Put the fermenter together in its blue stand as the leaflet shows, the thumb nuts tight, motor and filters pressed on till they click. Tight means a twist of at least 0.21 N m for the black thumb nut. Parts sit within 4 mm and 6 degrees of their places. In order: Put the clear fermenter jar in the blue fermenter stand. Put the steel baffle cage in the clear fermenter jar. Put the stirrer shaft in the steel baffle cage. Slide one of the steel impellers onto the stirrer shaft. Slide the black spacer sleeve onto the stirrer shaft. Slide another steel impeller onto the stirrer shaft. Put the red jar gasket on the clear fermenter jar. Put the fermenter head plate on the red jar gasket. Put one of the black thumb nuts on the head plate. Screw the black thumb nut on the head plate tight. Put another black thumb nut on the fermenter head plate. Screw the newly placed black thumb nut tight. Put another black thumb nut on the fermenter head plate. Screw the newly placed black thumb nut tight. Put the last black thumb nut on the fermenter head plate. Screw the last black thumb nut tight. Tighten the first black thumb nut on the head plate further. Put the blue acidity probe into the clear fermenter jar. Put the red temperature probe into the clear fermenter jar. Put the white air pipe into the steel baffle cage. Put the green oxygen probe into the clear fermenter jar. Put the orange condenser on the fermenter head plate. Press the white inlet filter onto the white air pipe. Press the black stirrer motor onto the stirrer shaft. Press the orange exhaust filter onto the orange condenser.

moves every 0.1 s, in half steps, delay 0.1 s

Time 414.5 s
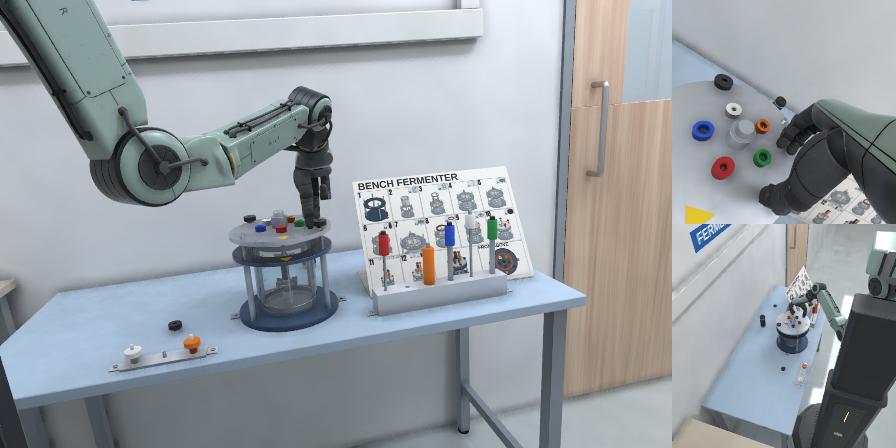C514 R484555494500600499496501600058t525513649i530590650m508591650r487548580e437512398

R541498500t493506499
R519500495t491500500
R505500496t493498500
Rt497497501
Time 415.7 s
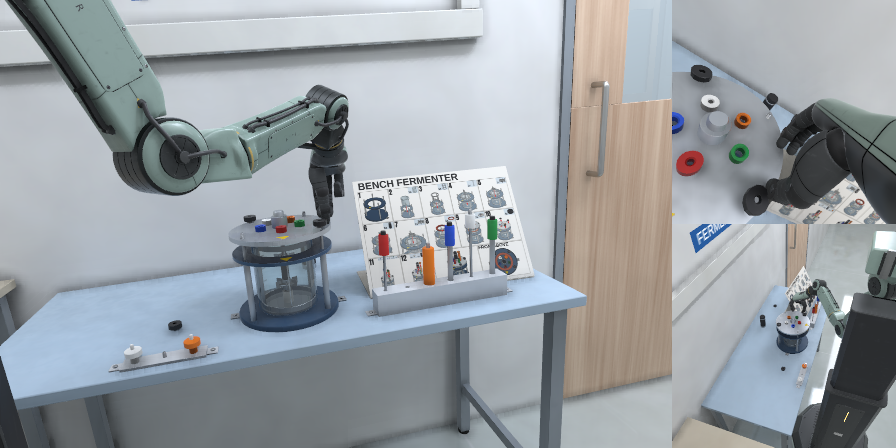C514 R492555495500600500496500600045t519526648i530590650m508591650r487548580e442510401

R463504456t502492502
R446502485t506491502
R445502519t511496501
R471502548t510503500
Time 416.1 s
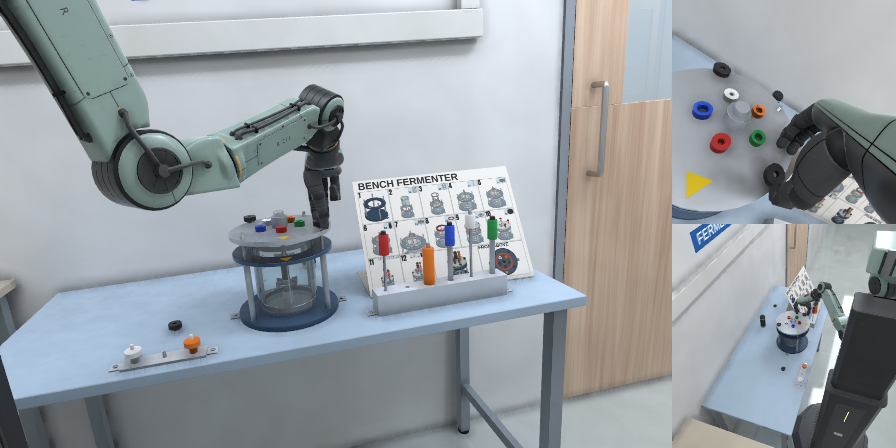C514 R487555487500600500495500600055t513516649i530590650m508591650r487548580e436513394

R505500556t506506500
R537500537t502505500
R553500507t499505499
R545498473t495503499
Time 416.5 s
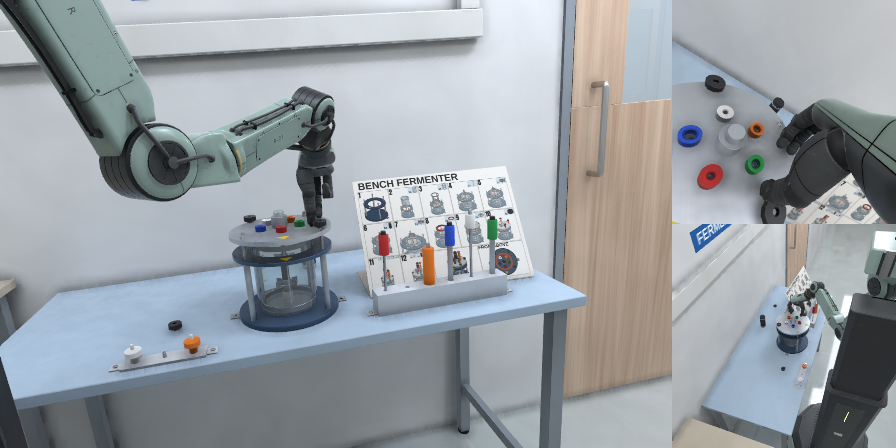C514 R486555497500600499496501600051t527520649i530590650m508591650r487548580e439511400

R527500449t493499500
R494502446t494492501
R463506456t498488502
R445506487t503487502
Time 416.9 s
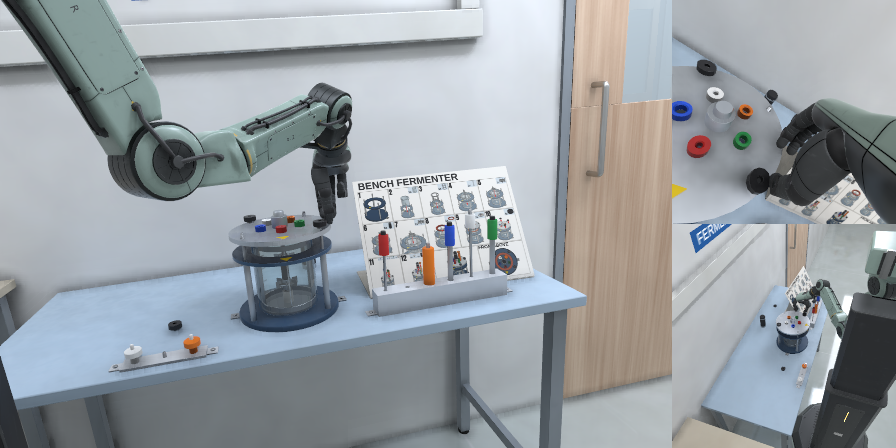C514 R492554490500600500496500600041t516530647i530590650m508591650r487548580e440511397

R442504517t510491501
R466502543t512501501
R501500556t509508500
R536500539t503510500
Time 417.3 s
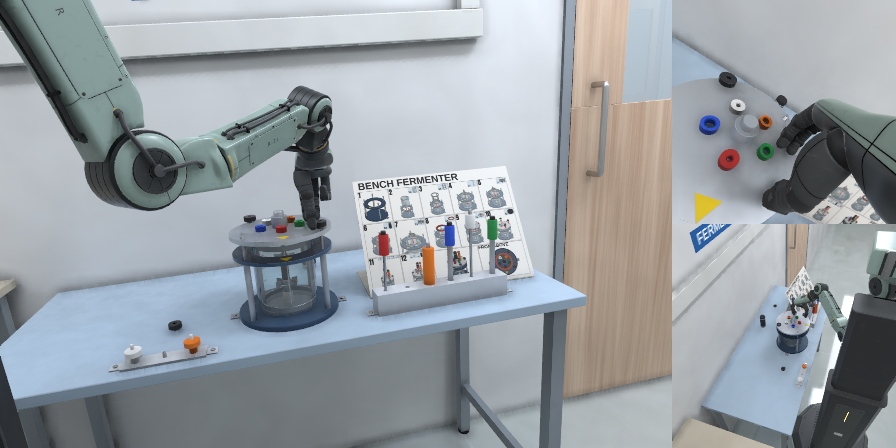C514 R483555491500600500496500600061t520510649i530590650m508591650r487548580e436513396

R556500511t499510499
R549500475t495506499
R527500449t493501500
R492500445t493495501
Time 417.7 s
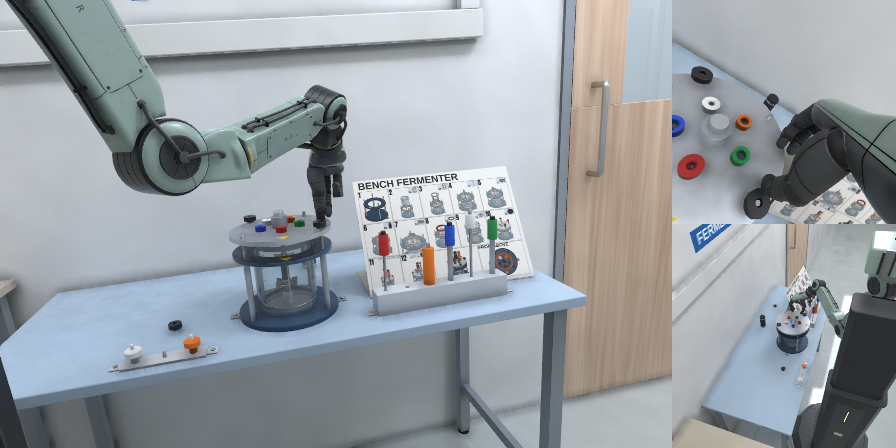C514 R491555495500600500496500600043t526529648i530590650m508591650r487548580e441510401

R461504455t496489502
R446506485t502486502
R443506516t509485503
R460510537t513490503
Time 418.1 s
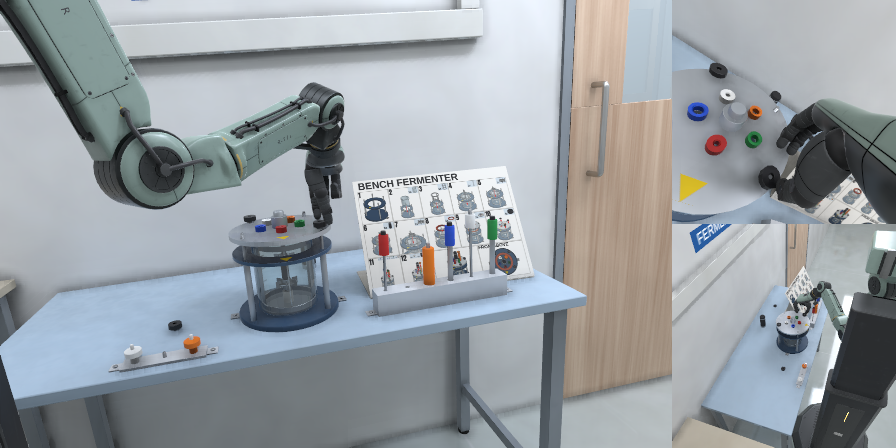C514 R488554488501600501496499600045t504526646i530590650m508591650r487548580e437513395

R491516548t518497503
R523514536t522506502
R543514513t525517502
R538514485t520526501
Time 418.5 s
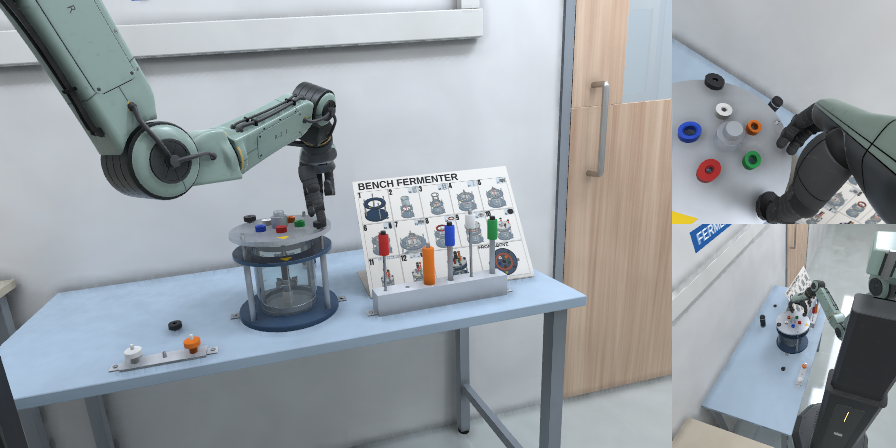C514 R487553495501600498495502600072t512499648i530590650m508591650r487548580e440510401

R522514462t511530499
R491516456t505529498
R465518460t503523497
R468520463t501516498
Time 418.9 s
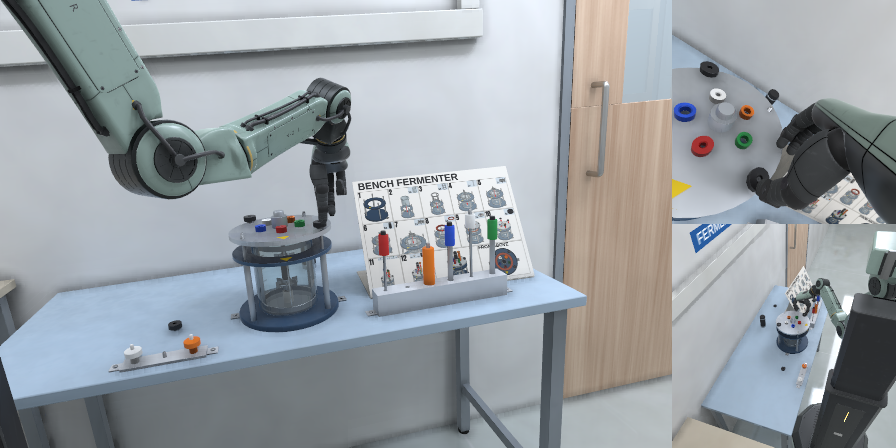C514 R492553489501600498495502600051t528520648i530590650m508591650r487548580e441511398

R482522467t503509499
R489520480t503501501
R492520491t503494503
Rt503488504
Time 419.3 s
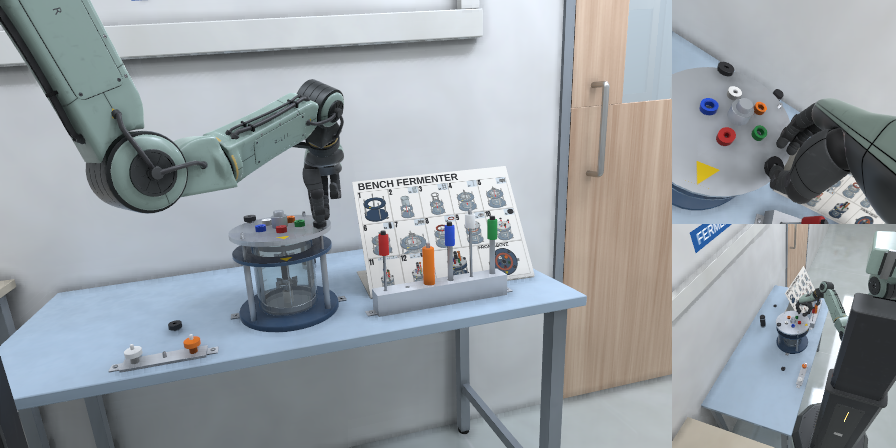C514 R489553483501600500495500600032t522540645i530590650m508591650r487548580e436513393

Rt503485504
Rt503481504
R492520493t503478504
Rt503475504
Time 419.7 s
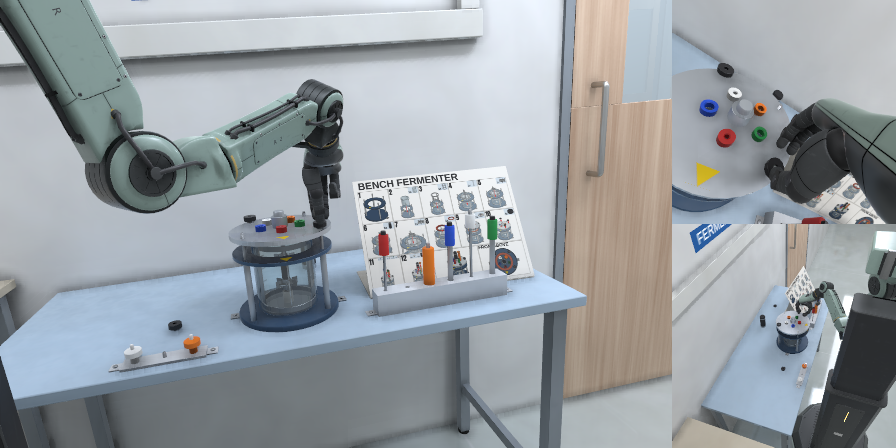C514 R489553483501600500496500600033t521538646i530590650m508591650r487548580e436513393

R494520490t503472504
Rt503471504
Rt498497501i500496500m500496500
Rt496513498i500497499m500498499
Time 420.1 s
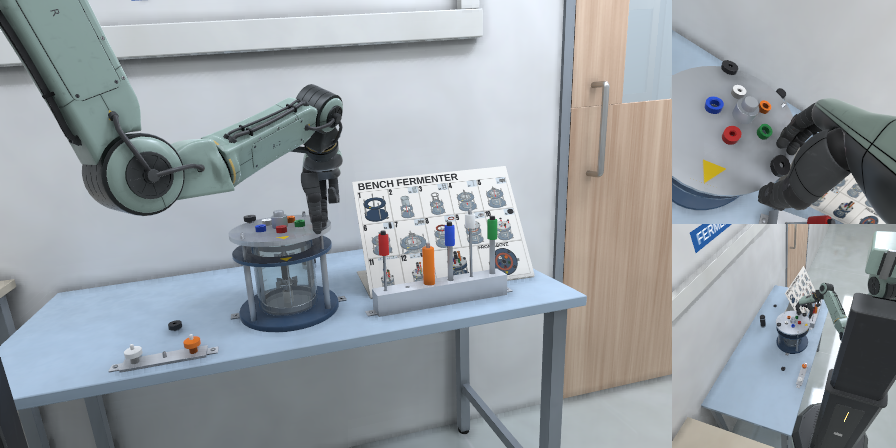C514 R488555482500600500496500600061t524510650i530590650m508591650r487548580e436514392

Rt497523497i500494499m500495499r500500497
Rt500526495i499491498m500492498r500500496
Rt501524495i499489498m499490498
Rt499493502i501503501m500502501r500500503
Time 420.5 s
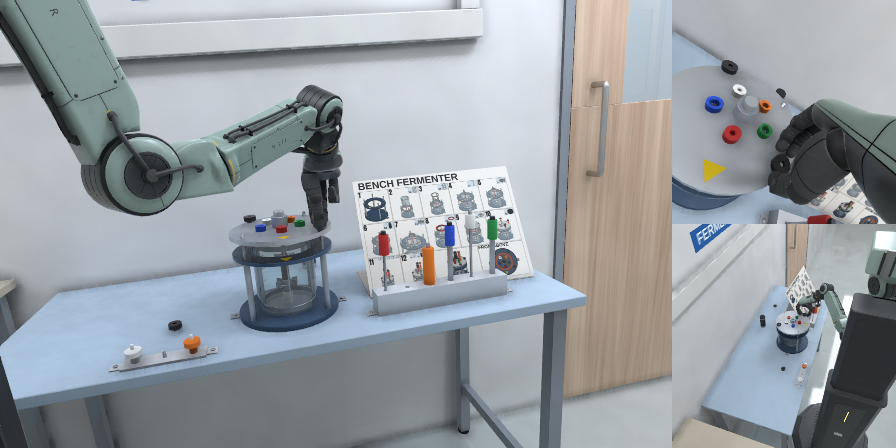C514 R488555482500600500496500600029t520534647i530582649m508583648r487549576e435514392

Rt499488502
R500500504t499486502i501508501
Rt500494500i500502500
Rt500500499
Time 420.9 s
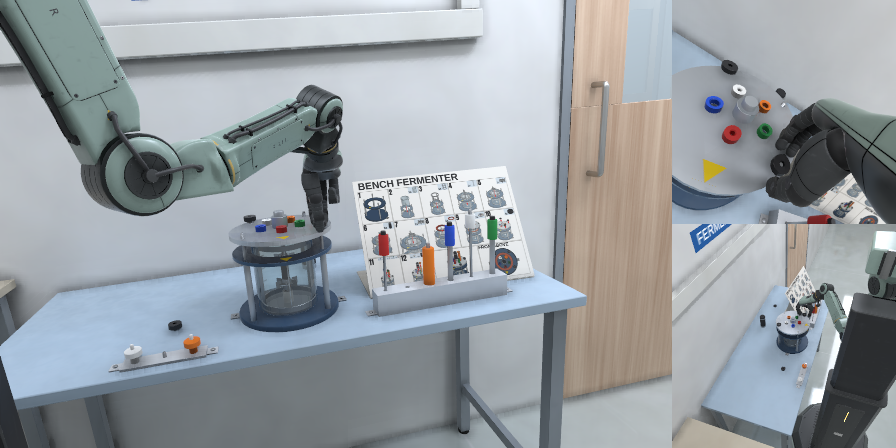C514 R488555482500600500496500600043t519524649i531586650m508587650r487548580e435514392

Rt500502500
hold
hold
hold
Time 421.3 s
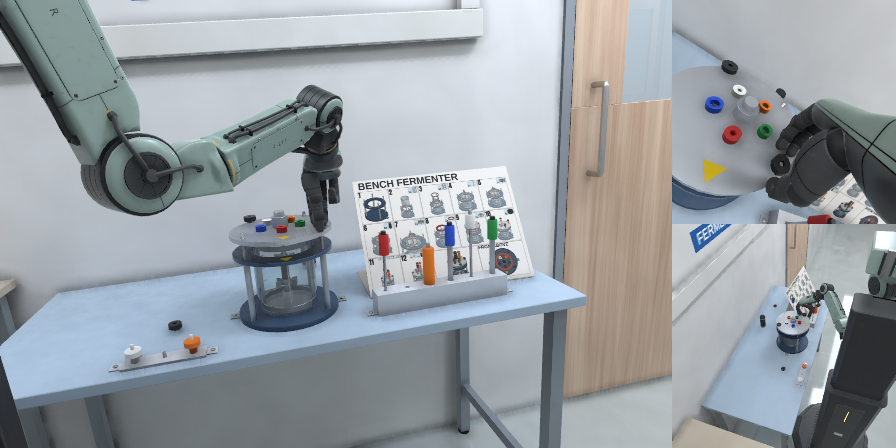C514 R488555482500600500496500600042t519525649i531586650m508587650r487549580e435514392

hold
hold
R501500498
R502500497
hold
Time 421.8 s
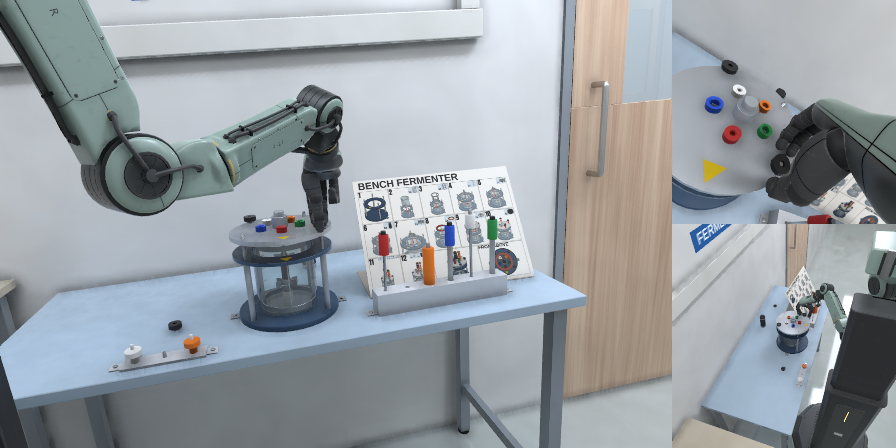C514 R488555482500600500496500600042t520525649i531586650m508587650r487549580e435514392

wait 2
Rt500502500i500499500m500499500
Rt500505500i500496500m500496500
Rt500506500i500495500m500495500
Rt500505500i500495500m500495500
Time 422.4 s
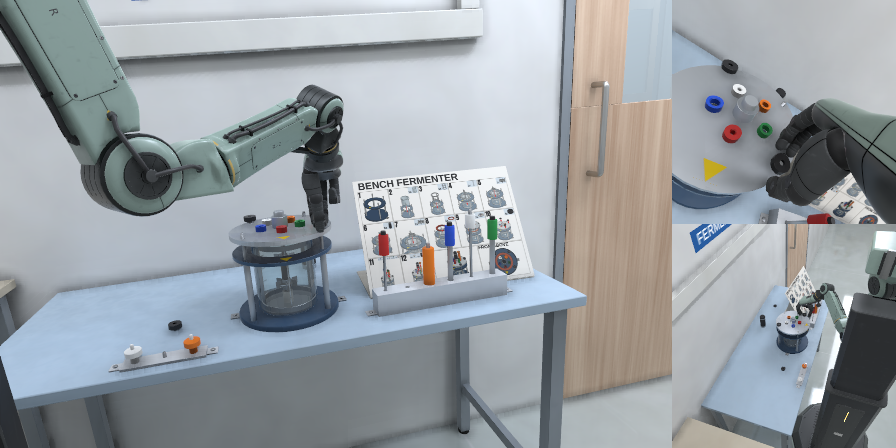C514 R488555482500600500496500600039t520527649i531585650m508586650r487549580e435514391

Rt500500499i500495500m500495500
Rt500499500i500495500m500495500
Ri500495500m500495500
Ri500495500m500495500
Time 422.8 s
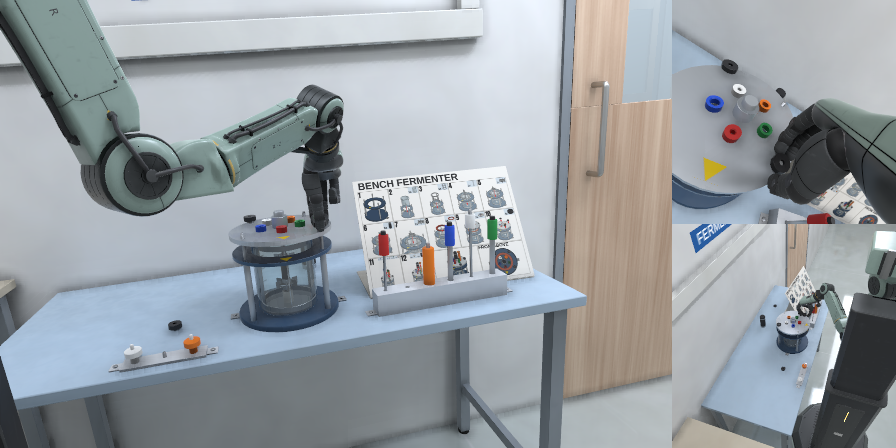C514 R488555482500600500496500600030t519530648i531579650m508579650r487549580e435514391

R500502500i500500499m500495500
Rt500502500i500499500m500499500
Rt501513498i499494499m500496498r500500498
Rt502525493i498488497m499490495r500500496
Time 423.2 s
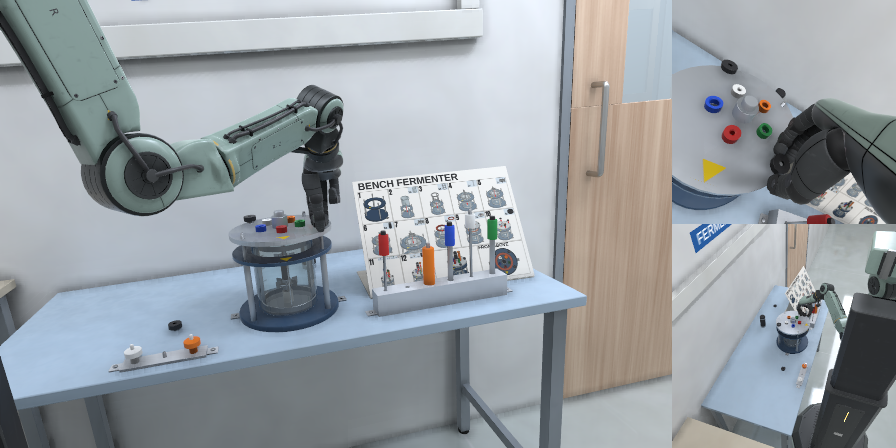C514 R488555482500600500496500600028t519529649i531577650m508575650r487549580e435514392

Rt504535488i497482494m499485493
Rt504530489r500500496
Rt504531489i497481494m499484494r500500497
Rt504529490i498482494m499485494r500500497
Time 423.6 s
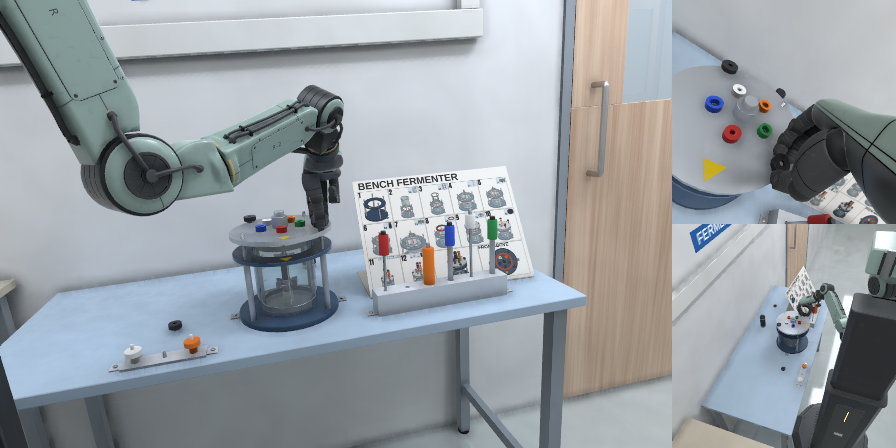C514 R488555482500600500496500600019t518536648i531575650m508574649r487549576e435514391

Rr500500497
Rt505531488m500485493r500501497
Rr500501497
Ri496483494r500501497
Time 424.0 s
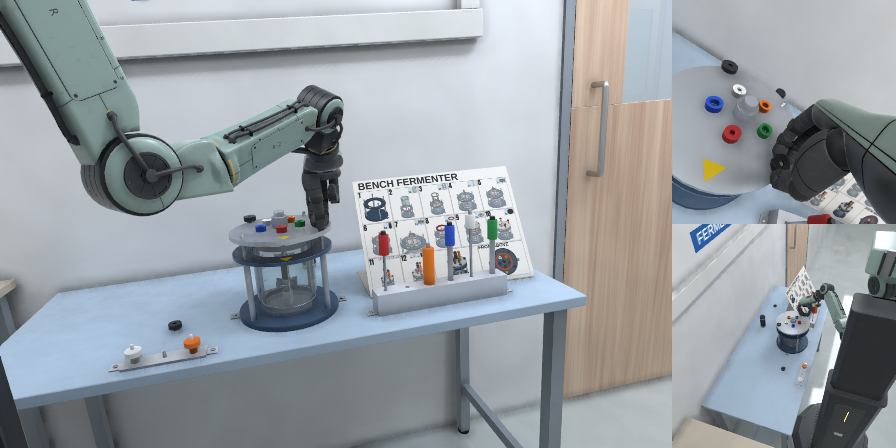C514 R488555482500600500496500600018t518536648i532574650m507573649r487549572e435514391

R500500500500502500500
R500500500500516500500r500501498
R500500500500536500500
R500500500500546500500
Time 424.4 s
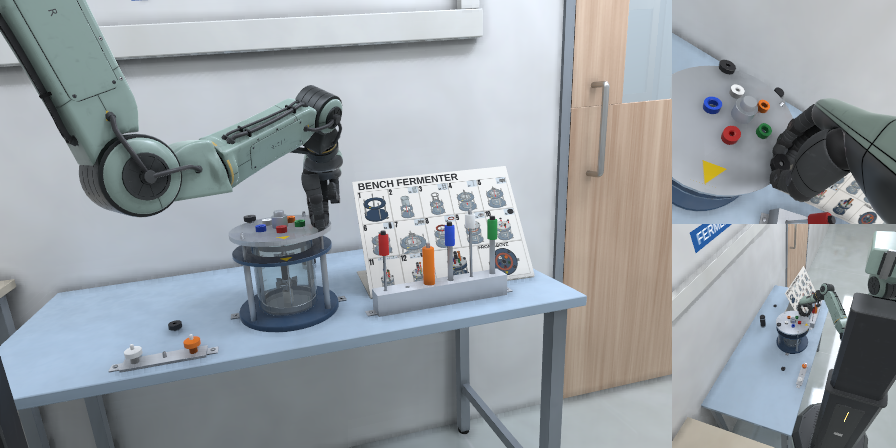C514 R488555482500600500501500600018t519536648i531574650m508573649r487550569e434514391

R500500500498546499500t504527490i497484494m500487494r499501499
R500500500499532497500t504530488i497482493m500485493
R500500500501512498500t504529489i497483494
R501500498t505529489m499485493
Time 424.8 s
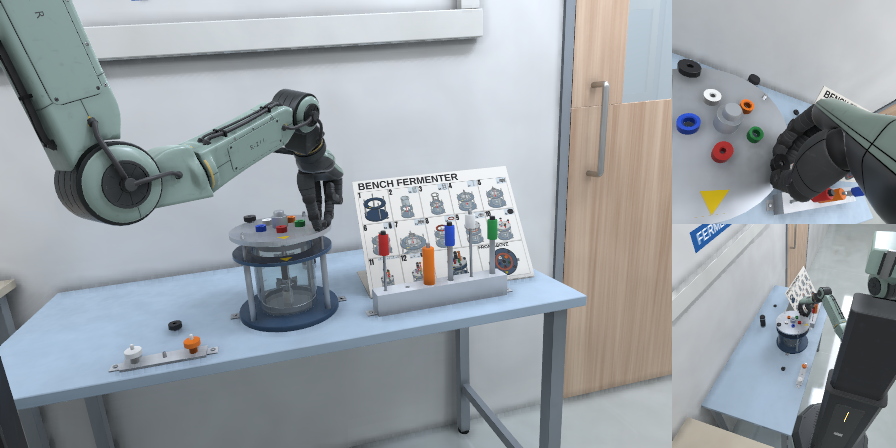C514 R488555482500600500531500595018t518536648i531574650m508573649r486551567e429515387

Rt505526491i497486495m499487494
Rt505529489i496484494m499486493
Rt505531489i496483494m499485493
R500500500500506500500
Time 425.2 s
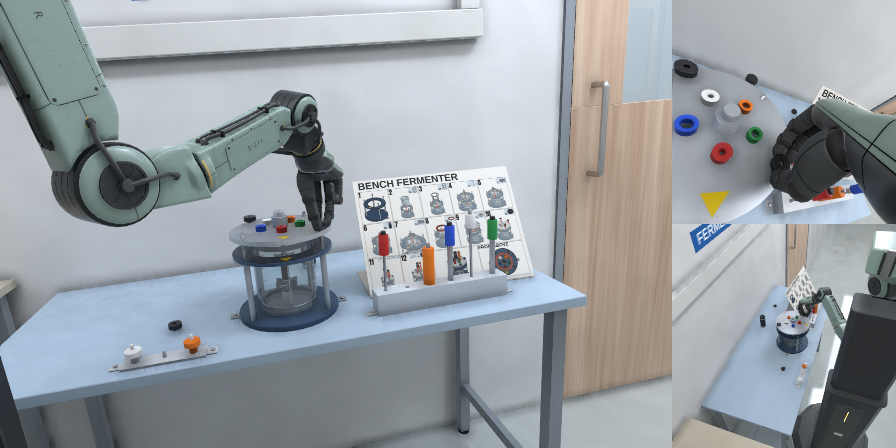C514 R488555482500600500532500595018t518536648i532574650m508573649r486551567e429516387

R501500498500528500500
R501500498500550500500
R500500500500556500500t505528490i497484494m499486494
R500500500500536500500t505527490m499487494
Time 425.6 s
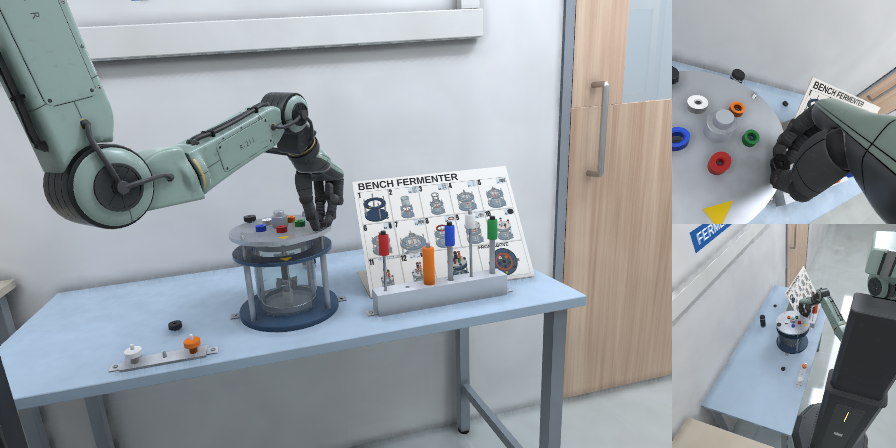C514 R488555482500600500550500587018t518536648i531574650m508573649r486551567e427516386

R500500500498514499500t505521494i498487496m499489496
Rt505523493m500489495
R501500498500500500500t505526491i497485495m500487494
Rt505530489i496483494m500486493
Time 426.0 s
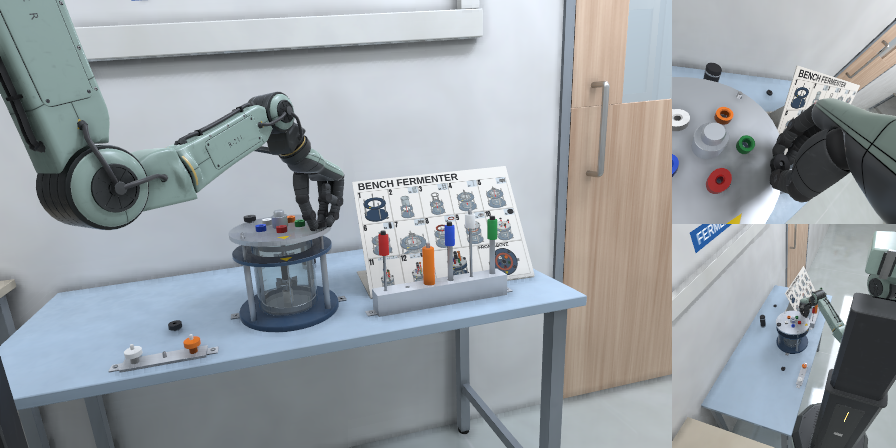C514 R488555482500600500564500577018t518536648i532574650m508573650r486551567e425516386

R500500500500502500500t505531488m499485493
R500500500500522500500
R501500498500546500500
R501500498500558500500t506530489
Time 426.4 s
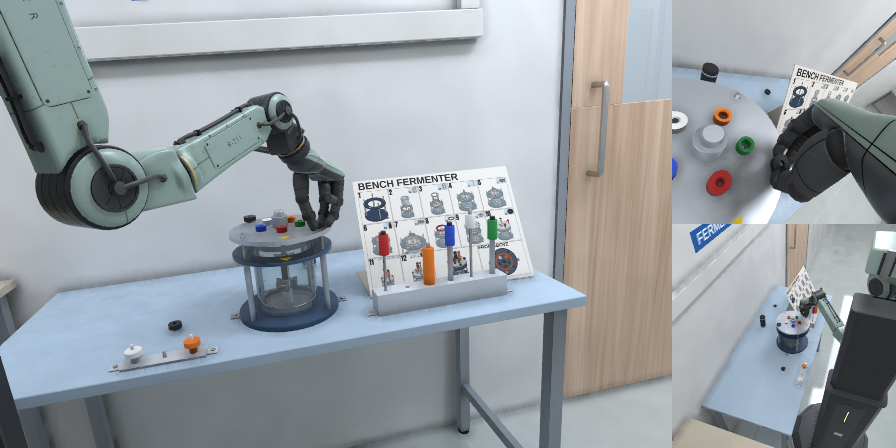C514 R488555482500600500569500573018t518536648i531574650m508573649r486551567e425516386

R501500498498542499500t506523493i498486495m500489495
R501500498498518499500t507522493
Rt506524492m499488495
Rt507528490i496485494m499487494
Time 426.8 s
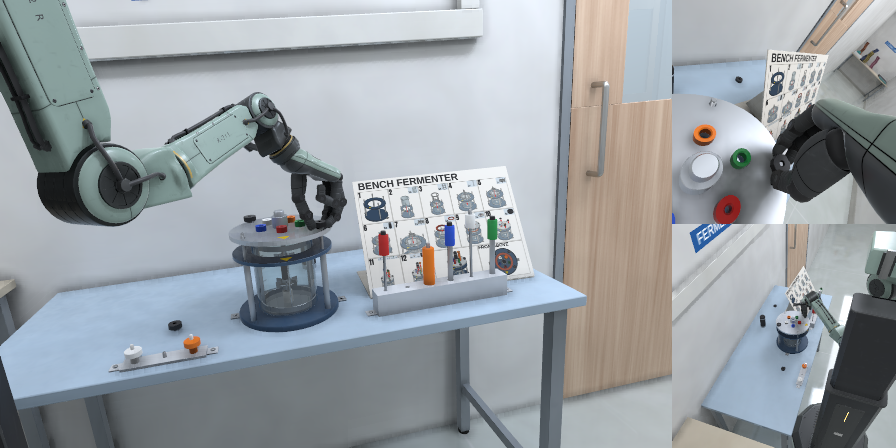C514 R488555482501600500587499549018t518536648i532574650m508573649r486551567e425516388

Rt507531488i496483493m499485493
R500500500499520502500
R501500498499548502500
R501500498500560500500
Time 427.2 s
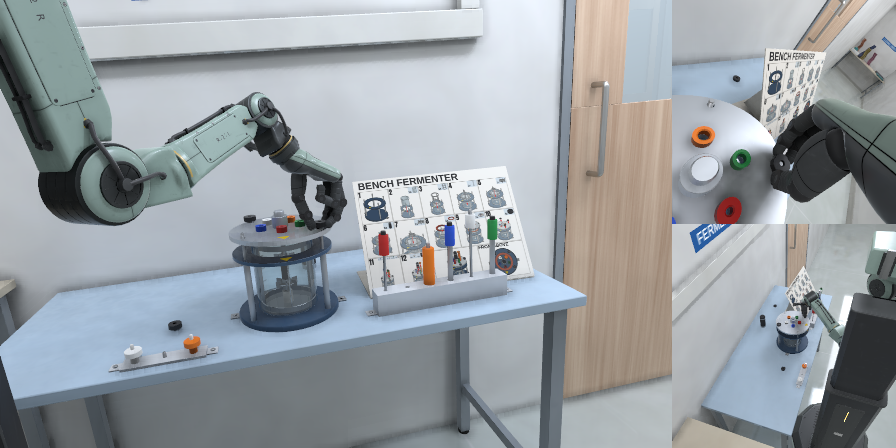C514 R488555482500600500590500544018t517536648i531574650m508573649r486551567e425516389

R500500500500544500500t507530489i497483494
Rt507523493i497486496m499489495
Rt509527491i497485495m499487494
Rt509530489i496484494m499485493
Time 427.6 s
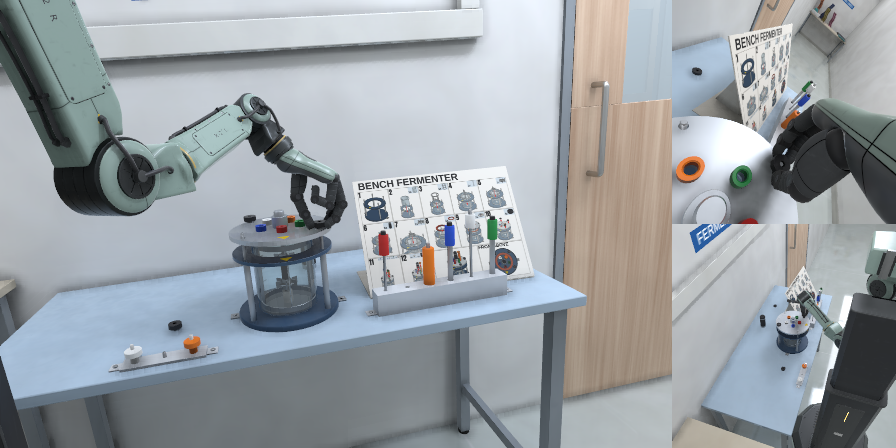C514 R488555482500600500599500515018t516536648i532573650m508573649r486551567e426514395

R500500500498502499500t508532488i496482493
R500500500498528499500
R501500498500560500500
R501500498500562500500t509531488
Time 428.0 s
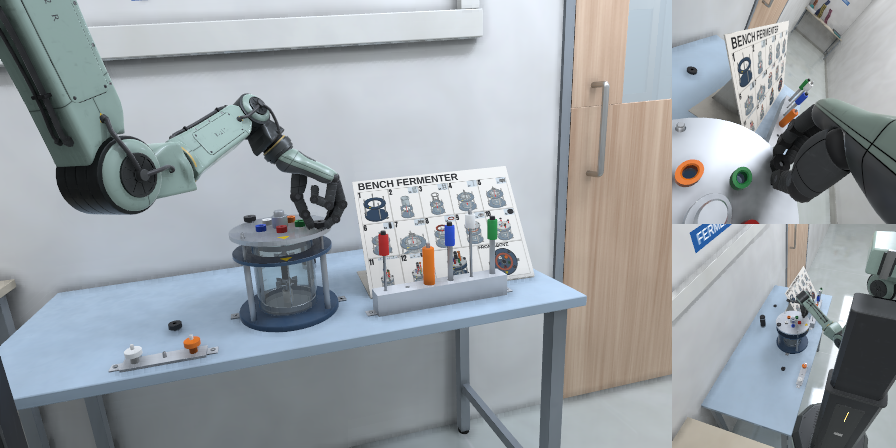C514 R488555482500600500600500506018t517536648i531574650m508573649r486551567e426514397

R500500500500534500500
hold
hold
R501500498499536502500t512532488
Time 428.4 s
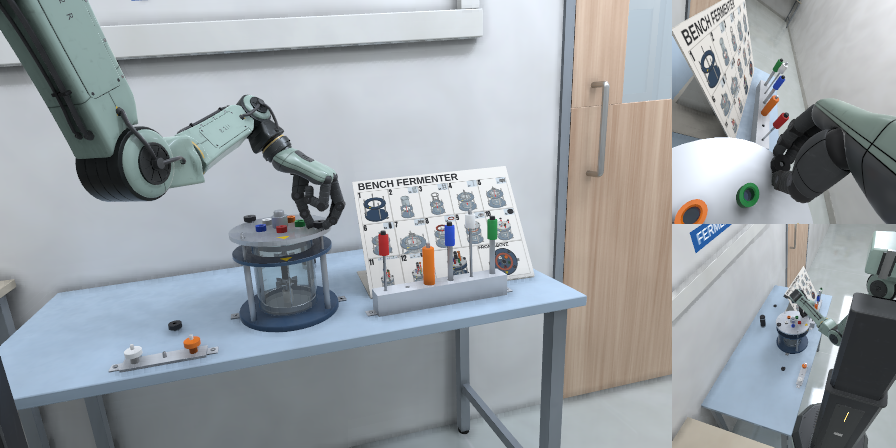C514 R488555482500600501598500478018t516536648i530573650m509573649r486551567e428512404

R500500500499568502500
R500500500498550499500
hold
hold
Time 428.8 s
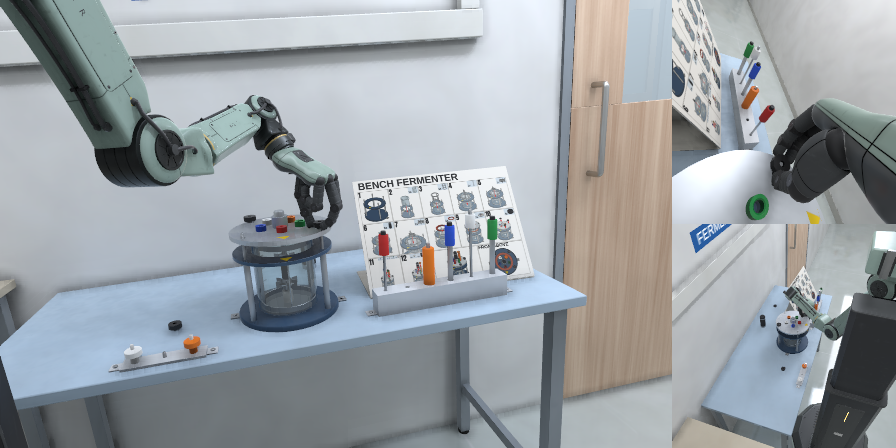C514 R488556482501600500586500449018t515536648i530573650m509573649r486551567e431508413

hold
R500500500499502502500t507517496i499491497m499492497
Rt499500500i500499500m500500501
Rt500499500i500501500m500501500
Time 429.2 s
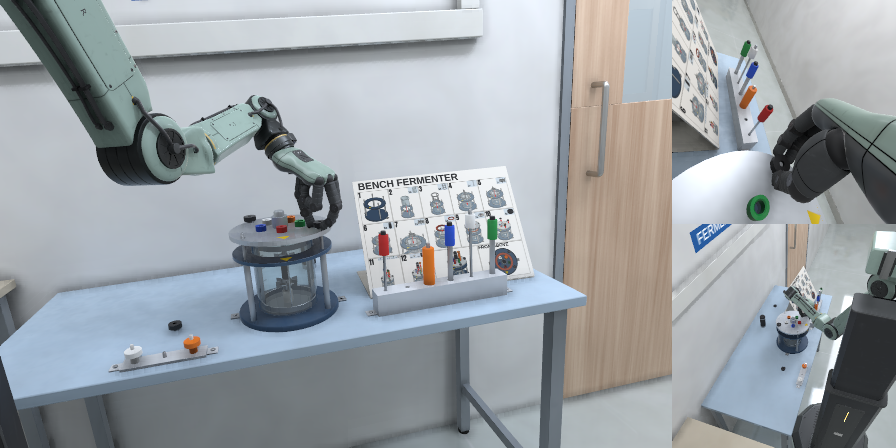C514 R488555482500600500586500448018t515535648i530573650m509573649r486551567e431507414

hold
Rt501500500i499501500m500501499
Rt501500500i499501500
Rt501496500i500505500m500505500r500500501
Rt503492500i500511499m500509500r500498506
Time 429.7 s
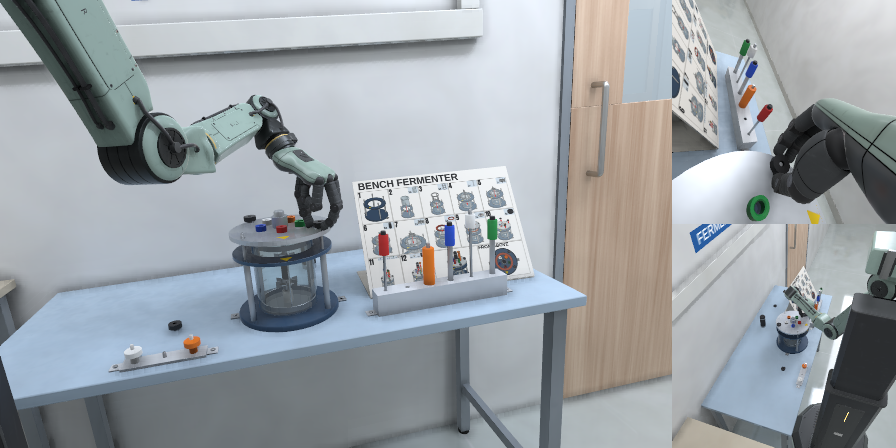C514 R488555482500600500585500448023t515533648i530576650m509576649r486551567e431507414

Rt505488500i500511499m500510500r501497508
Rt505490500i500507500r501497508
Rt504493500r501499506
Rt501500501r500500504
